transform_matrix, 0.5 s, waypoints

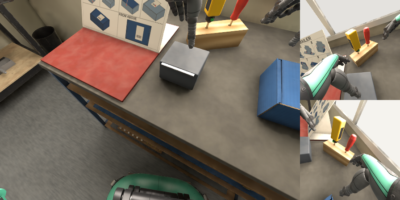R 623 -295 882, -7 23 -97, 92 38 2, 93, tips 15 -7 124, 21 101 126, 4 101 126, -13 101 122, -27 98 106. L 572 -44 906, 4 -25 -97, -100 2 -4, 96, tips 15 11 123, 21 -103 125, 4 -105 125, -13 -105 122, -28 -103 103. Base. Head 8 41. Camera 214 11 1121, 50 10 -86, 13 -99 -4
right matrix: -0.374 0.924 -0.073 0.623 0.895 0.381 0.230 -0.295 0.241 0.021 -0.970 0.882; gripper: 0.093; thumb: 0.015 -0.007 0.124; index: 0.021 0.101 0.126; middle: 0.004 0.101 0.126; ring: -0.013 0.101 0.122; little: -0.027 0.098 0.106
left matrix: -0.027 -0.999 0.039 0.572 -0.969 0.017 -0.245 -0.044 0.244 -0.045 -0.969 0.906; gripper: 0.096; thumb: 0.015 0.011 0.123; index: 0.021 -0.103 0.125; middle: 0.004 -0.105 0.125; ring: -0.013 -0.105 0.122; little: -0.028 -0.103 0.103
base: 0.000 0.000 0.000
head: 0.139 0.720

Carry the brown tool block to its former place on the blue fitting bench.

right matrix: -0.211 0.973 -0.094 0.730 0.898 0.231 0.374 -0.266 0.386 -0.005 -0.922 0.854; gripper: 0.096; thumb: 0.015 -0.010 0.123; index: 0.021 0.103 0.125; middle: 0.004 0.104 0.125; ring: -0.013 0.105 0.121; little: -0.027 0.102 0.103
left matrix: 0.419 -0.887 0.197 0.673 -0.818 -0.462 -0.342 -0.087 0.395 -0.018 -0.919 0.865; thumb: 0.015 0.012 0.123; index: 0.021 -0.106 0.124; middle: 0.004 -0.106 0.125; ring: -0.013 -0.107 0.121; little: -0.028 -0.104 0.103
head: 0.139 0.718
